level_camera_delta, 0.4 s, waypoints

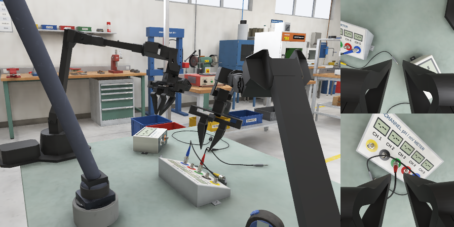R 106 267 740, -27 96 -12, -91 -22 35, 21. L -35 206 913, -22 94 -25, -71 2 71, 18. Camera 373, 0 23 97, 100 -1 0

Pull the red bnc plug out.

R488542492500501500500 L500500500500500500500
